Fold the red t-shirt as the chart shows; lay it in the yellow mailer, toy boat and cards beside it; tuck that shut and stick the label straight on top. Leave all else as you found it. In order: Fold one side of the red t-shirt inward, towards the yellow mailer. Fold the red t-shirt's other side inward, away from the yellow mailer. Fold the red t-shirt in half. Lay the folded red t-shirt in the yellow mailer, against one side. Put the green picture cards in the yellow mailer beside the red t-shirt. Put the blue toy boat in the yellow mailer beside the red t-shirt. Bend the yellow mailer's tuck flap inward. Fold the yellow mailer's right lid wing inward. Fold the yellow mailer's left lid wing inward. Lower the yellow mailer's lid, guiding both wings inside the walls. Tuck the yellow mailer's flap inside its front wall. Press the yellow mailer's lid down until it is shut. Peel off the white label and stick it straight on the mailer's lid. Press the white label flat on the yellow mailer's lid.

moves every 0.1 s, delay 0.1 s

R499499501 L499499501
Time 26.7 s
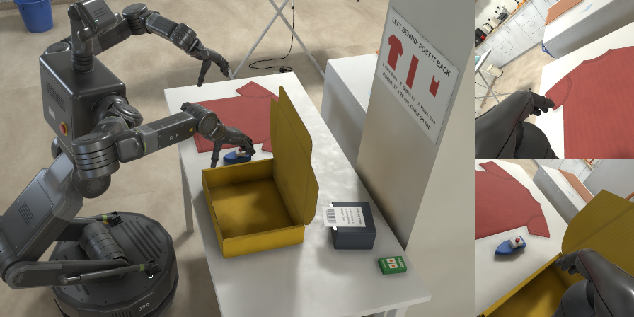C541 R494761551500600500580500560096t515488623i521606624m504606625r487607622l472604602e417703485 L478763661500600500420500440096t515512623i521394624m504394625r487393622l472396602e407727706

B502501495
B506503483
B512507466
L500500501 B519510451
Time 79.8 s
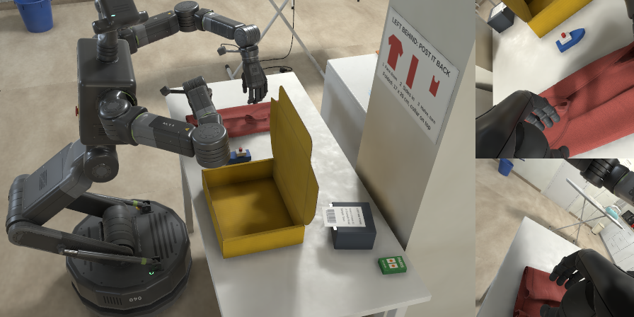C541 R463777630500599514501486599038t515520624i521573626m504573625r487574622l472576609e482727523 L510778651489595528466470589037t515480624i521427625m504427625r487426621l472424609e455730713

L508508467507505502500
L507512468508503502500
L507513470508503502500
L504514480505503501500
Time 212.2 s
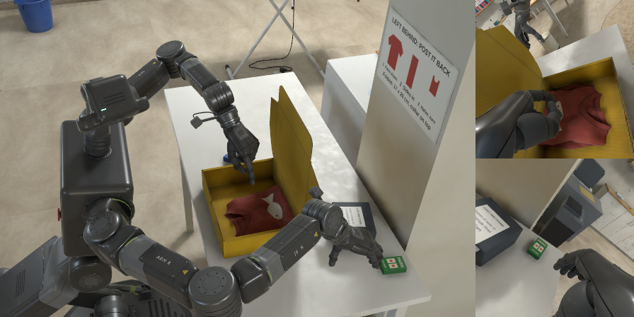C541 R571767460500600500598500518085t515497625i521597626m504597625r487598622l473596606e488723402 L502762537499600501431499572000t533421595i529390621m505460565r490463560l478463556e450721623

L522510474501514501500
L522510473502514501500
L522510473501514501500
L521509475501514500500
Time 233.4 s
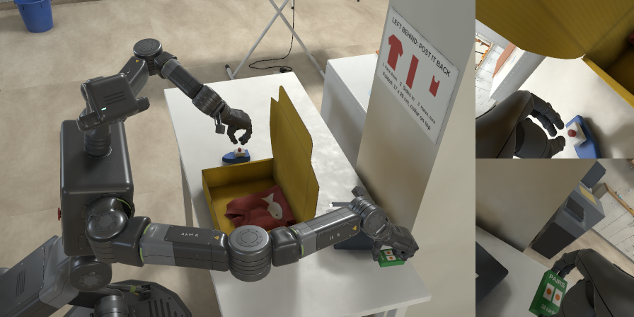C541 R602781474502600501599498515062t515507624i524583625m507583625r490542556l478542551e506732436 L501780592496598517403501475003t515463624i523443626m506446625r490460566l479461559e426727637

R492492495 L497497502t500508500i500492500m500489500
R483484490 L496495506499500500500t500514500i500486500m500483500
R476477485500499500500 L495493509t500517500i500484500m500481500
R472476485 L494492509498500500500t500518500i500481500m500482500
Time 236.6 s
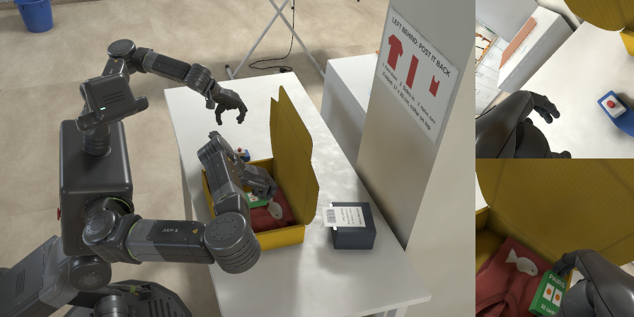C541 R511762514502600500597498525062t515506625i524583625m507583625r490543556l478542551e499707432 L493774612497599513403500475051t515486625i524420626m506420625r490460566l479461559e404730642

R497503545
R497503545 L499499500
R498504543e503500546
R499507540e501501542
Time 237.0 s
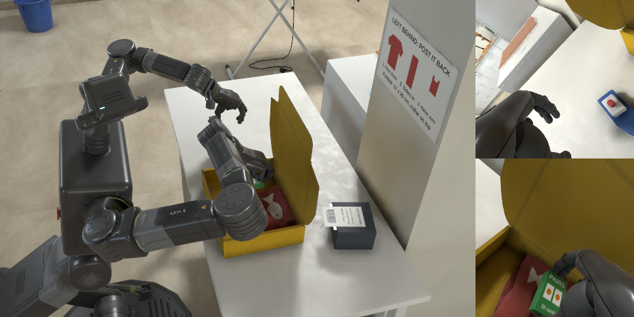C541 R510764533502600500597498525062t515506625i524583625m507583625r490543556l478542551e502707451 L493774613497599513403500475051t515486625i524420626m506420625r490460566l479461559e403730642

R501511532 L499498499
R503515524
R505517518
R505519516
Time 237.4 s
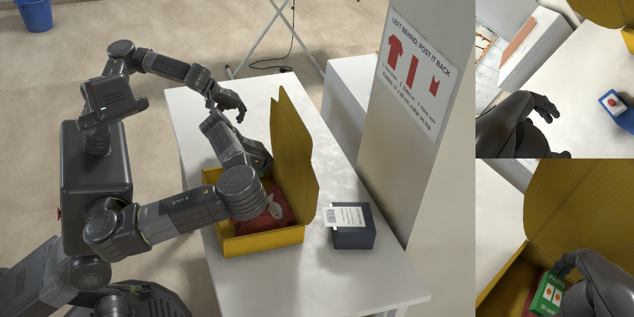C541 R511769545502600500597498525062t515506625i524583625m507583625r490543556l478542551e502710462 L493774613497599513403500475051t515486625i524420626m506420625r490460566l479461559e403731642

R505519516
R505519516
R504513511
hold
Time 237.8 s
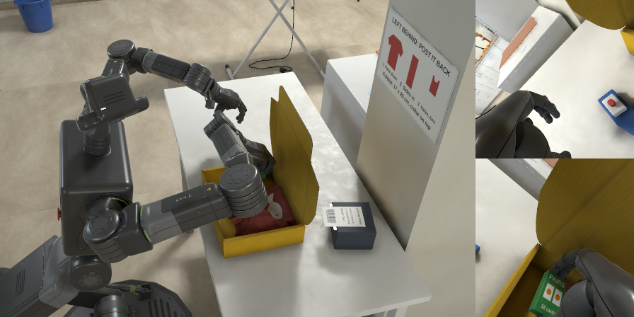C541 R513777552502600500597498525062t515506625i524583625m507583625r490543556l478542551e503716468 L493774613497599513403500475051t515486625i524420626m506420625r490460566l479461559e403731642

hold
hold
hold
R500499499
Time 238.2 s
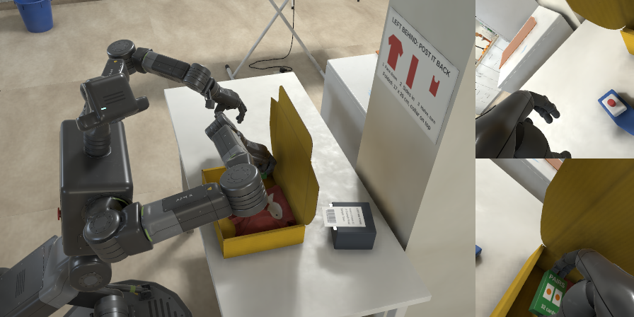C541 R513778553502600501597498525062t515506625i524583625m507583625r490543556l478542551e503716468 L493774613497599513403500475051t515486625i524420626m506420625r490460566l479461559e403731642

hold
R501499498
hold
hold
R499499499t501513500
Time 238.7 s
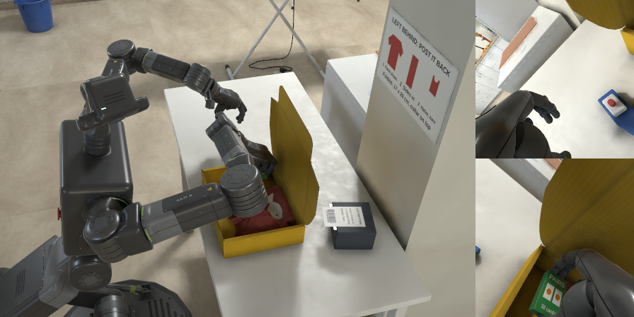C541 R514778552502600501597498525062t515507625i524583625m507583625r490543556l478542551e503716468 L493774613497599513403500475051t515486625i524420626m506420625r490460566l479461559e403731642

hold
R499501499
R499507499
R499514500
R499518501e500506507
R500518501e500507507
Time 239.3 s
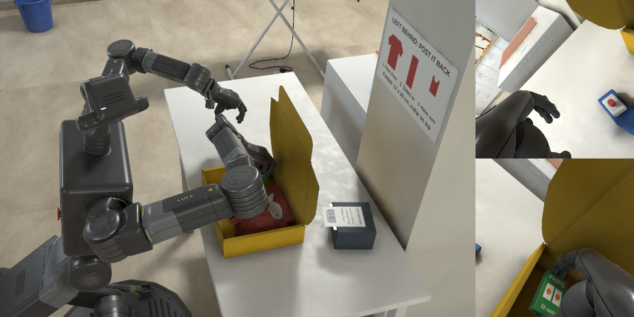C541 R514782553502600501597498526062t515507625i524583625m507583625r490543556l478542551e504718469 L493774613497599513403500475051t515486625i524420626m506420625r490460566l479461559e403731642

R500517500
R499516500500500500500
hold
R499502499
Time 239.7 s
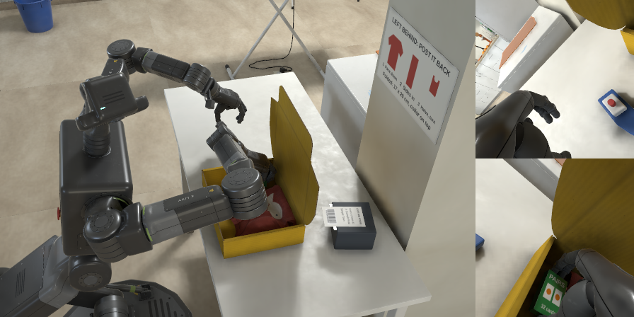C541 R514789553502600500597498525062t515507625i524583625m507583625r490543556l478542551e504721471 L493774613497599513403500475051t515486625i524420626m506420625r490460566l479461559e403731642

hold
hold
R500499499
R500501499
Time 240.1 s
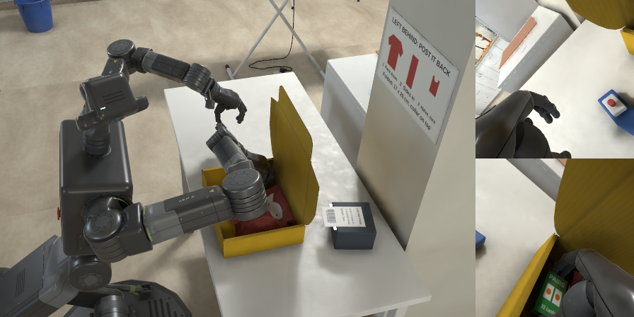C541 R514789553502600500597498525062t515507625i524583625m507583625r490543556l478542551e504721471 L493774613497599513403500475051t515486625i524420626m506420625r490460566l479461559e403731642

R500503499
R499504499
R499505499500501500500
R499505499
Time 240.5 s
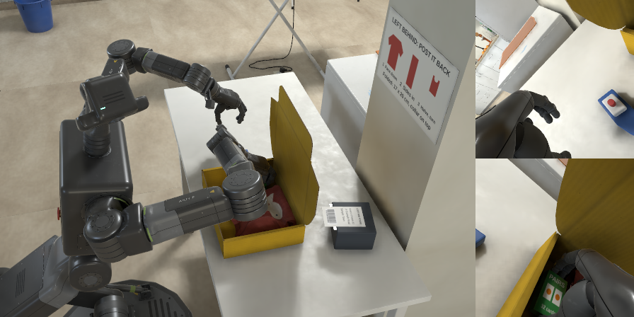C541 R514791553502600500597498525062t515507625i524583625m507583625r490543556l478542551e504723471 L493774613497599513403500475051t515486625i524420626m506420625r490460566l479461559e403731642

R500505499
R500504499
R500504499
R500503499
